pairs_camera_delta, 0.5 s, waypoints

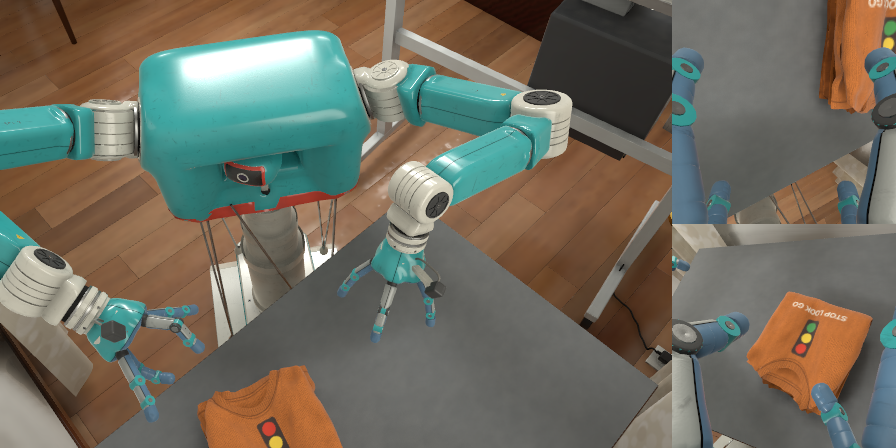R -212 188 805, 78 55 30, -62 63 48, 66, tips 0 -40 123, 93 0 111, 0 39 123, -96 0 108. L 80 130 939, -18 82 55, -28 50 -82, 126, tips 0 73 123, 73 0 123, 0 -73 123, -73 0 123. Base. Camera 1841, 0 -59 -81

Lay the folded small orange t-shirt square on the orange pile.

done
